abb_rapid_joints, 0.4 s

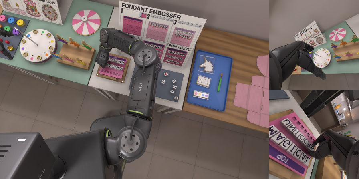R joints 81 26 -110 66 133 -75 -133, 499 -103 35, 10 22 -97, -90 44 1, 9, tips 13 24 104, 13 53 105, 5 38 52, -9 36 47, -18 35 43. L joints 132 54 -114 116 83 -71 62, 510 205 350, 0 0 -100, -100 0 0, 81, tips 13 10 103, 18 -89 104, 3 -90 105, -11 -90 102, -24 -88 86. Torso joints 780. Base. Camera 140 -239 909, 20 -2 -98, -17 -99 -1
T_ROB_R: MoveAbsJ [80.6,26.4,-109.6,65.8,132.9,-74.5,-133.1], vmax, fine, tool0;
T_ROB_R: g_MoveTo 8.5;
T_ROB_R: Set_thumb [13.5,24.5,103.9];
T_ROB_R: Set_index [13.3,53.1,105.0];
T_ROB_R: Set_middle [5.4,38.1,52.5];
T_ROB_R: Set_ring [-8.8,35.9,47.1];
T_ROB_R: Set_little [-18.5,35.1,42.8];
T_ROB_L: MoveAbsJ [131.9,54.5,-114.2,115.9,83.4,-70.6,61.9], vmax, fine, tool0;
T_ROB_L: g_MoveTo 80.6;
T_ROB_L: Set_thumb [12.6,10.3,103.3];
T_ROB_L: Set_index [17.8,-89.0,104.3];
T_ROB_L: Set_middle [3.3,-89.5,105.2];
T_ROB_L: Set_ring [-10.6,-90.1,102.1];
T_ROB_L: Set_little [-23.7,-87.9,85.7];
Set_torso [780.2];
Set_base [0.0,0.0,0.0];

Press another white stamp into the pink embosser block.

T_ROB_R: MoveAbsJ [82.1,28.5,-109.5,69.2,132.9,-73.6,-130.2], vmax, fine, tool0;
T_ROB_R: g_MoveTo 11.2;
T_ROB_R: Set_thumb [13.6,22.7,104.1];
T_ROB_R: Set_index [13.3,54.4,105.0];
T_ROB_R: Set_middle [5.4,37.6,52.8];
T_ROB_R: Set_ring [-9.0,36.1,47.1];
T_ROB_R: Set_little [-18.2,35.1,42.8];
T_ROB_L: MoveAbsJ [131.9,54.5,-114.2,116.0,83.4,-70.6,62.0], vmax, fine, tool0;
Set_base [0.1,0.1,0.0];
